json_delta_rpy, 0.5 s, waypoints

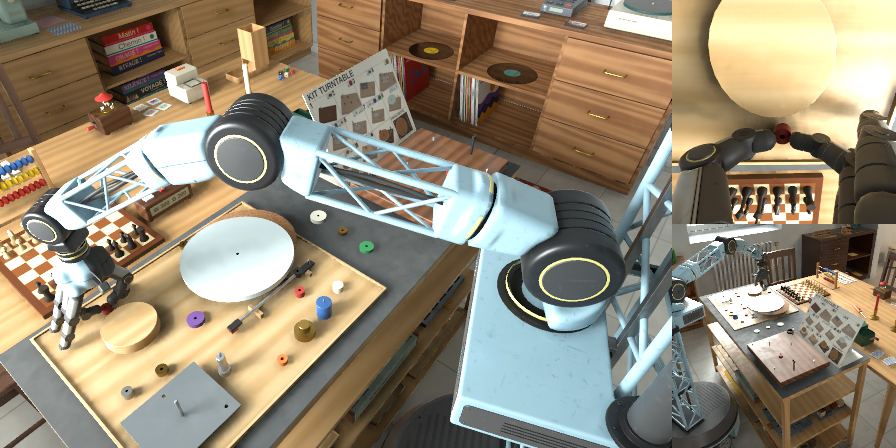R 952 128 849, 0 0 -100, 42 91 0, 16, tips 0 -22 159, 30 106 172, 0 17 160, -30 102 174. Base. Camera 223 590 1709, 25 -70 -67, -95 -32 -1

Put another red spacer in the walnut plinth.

{"arm": {"position": {"x": -53.9, "y": -70.5, "z": 57.2}, "grip": 0.01, "thumb": {"thumb_x": 0.0, "thumb_y": 6.8, "thumb_z": -3.3}, "index": {"index_x": 0.0, "index_y": 2.7, "index_z": -1.4}, "middle": {"middle_x": 0.0, "middle_y": -9.6, "middle_z": -5.1}, "ring": {"ring_x": 0.0, "ring_y": 5.8, "ring_z": -4.2}}, "base": {"forward": 0.2, "left": 0.0, "turn_left": 0.0}}
